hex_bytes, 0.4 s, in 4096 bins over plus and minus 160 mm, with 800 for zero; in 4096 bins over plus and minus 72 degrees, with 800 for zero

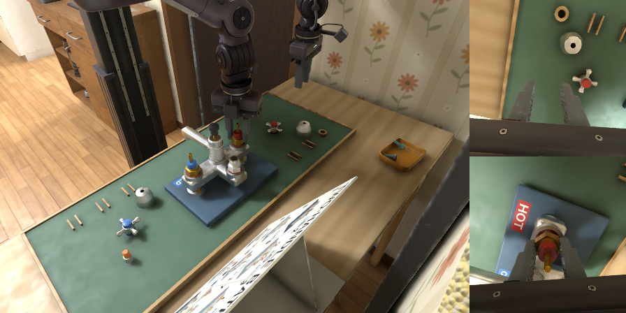R -8 468 613, 0 100 0, 94 0 -34, 29. L 180 421 802, 0 100 0, -58 0 -82, 32. Base. Camera 580, -2 66 75, 100 4 0

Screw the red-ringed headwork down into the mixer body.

8077FC801804802B3BFCC800800800800800800B4E800800800
